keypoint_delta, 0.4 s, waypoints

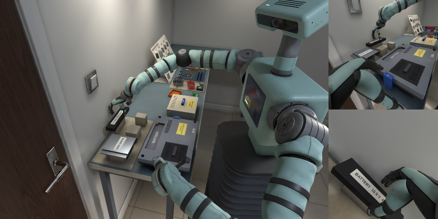R -237 672 941, 0 100 0, -97 0 24, 57, tips 13 4 105, 17 74 105, 4 74 105. L 30 641 553, 44 76 47, 73 0 -68, 81, tips 13 10 103, 18 -89 104, 3 -89 105. Base. Camera 777, 1 56 83, 100 -2 0

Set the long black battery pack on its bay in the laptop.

R499520500504500499495500501t500500500i500500500m500500500 L500500500 B500500500
